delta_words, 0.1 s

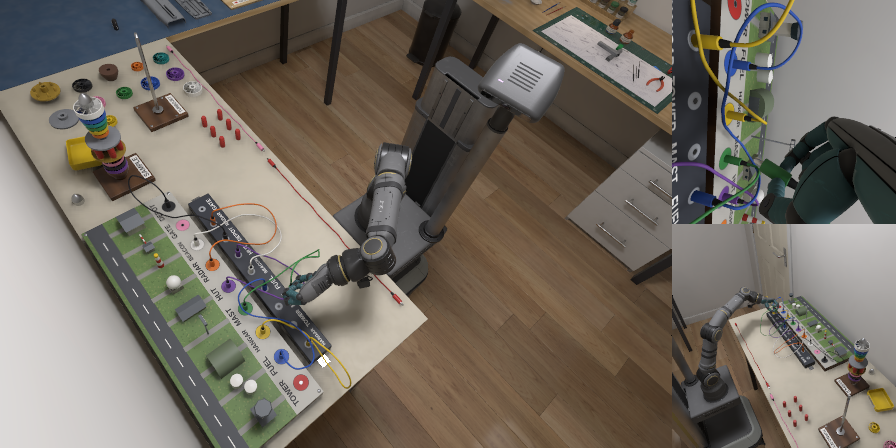R 6 861 376, -68 64 35, -53 -11 -84, 2, tips 16 28 90, 15 49 91, 6 38 53. Base. Camera 987, 11 84 53, 99 -13 0

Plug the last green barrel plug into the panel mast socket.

R left 19 down 33 near 2 tipaway 7 ccw 3 tipleft 5 close 2t500504498i500496498m500500501
